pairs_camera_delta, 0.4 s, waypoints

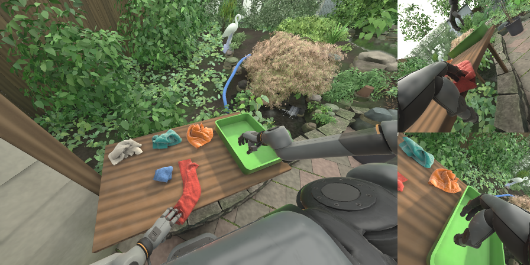R 247 80 705, 0 68 73, -33 -69 64, 45, tips 16 16 124, 26 77 125, 6 78 125, -15 78 121. L -126 431 618, 20 38 90, -50 83 -24, 89, tips 17 5 124, 28 -100 124, 6 -101 125, -17 -99 121. Base. Camera 745, 0 -68 -73

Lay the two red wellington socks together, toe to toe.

R: position x=+0 y=+0 z=+0 grip=+1 thumb thumb_x=+0 thumb_y=+0 thumb_z=+0 index index_x=+0 index_y=+0 index_z=+0 middle middle_x=+0 middle_y=+0 middle_z=+0 ring ring_x=+0 ring_y=+0 ring_z=+0 | L: position x=+1 y=-3 z=+3 rotation rx=+1.9 ry=+2.0 rz=+0.6 grip=-10 thumb thumb_x=+0 thumb_y=-5 thumb_z=+0 index index_x=+0 index_y=+6 index_z=+0 middle middle_x=+0 middle_y=+5 middle_z=+0 ring ring_x=+0 ring_y=+4 ring_z=+0 | base forward=+0 left=+0 turn_left=+0.0
